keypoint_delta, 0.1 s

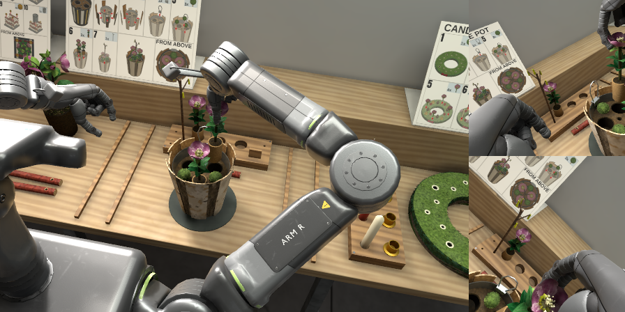R -5 593 695, 0 100 0, 1 0 100, 29, tips 14 24 124, 24 69 125, 6 67 125, -10 42 58, -22 42 52. L -263 620 668, 39 92 -3, -44 16 -88, 22, tips 15 -21 124, 15 -72 125, 6 -43 74, -10 -41 66, -21 -39 59. Base. Camera 1796, 4 73 68, 100 -6 0

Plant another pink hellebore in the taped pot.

R501523501499499513499500484t500505499i500497499m500498500r500500500l501500500 L500500500502499504498500496t500500500i500500500m500500500r500500500l500500500 B500500500
